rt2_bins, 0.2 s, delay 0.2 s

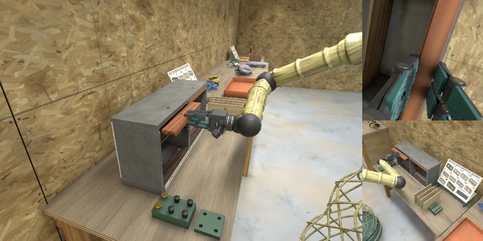R 793 -106 294, 98 -21 -1, 1 0 100, 22. Base. Camera 700 654 632, 15 -90 -42, -99 -16 -1

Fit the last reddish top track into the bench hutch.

0 132 128 128 128 128 124 254 128 128 128
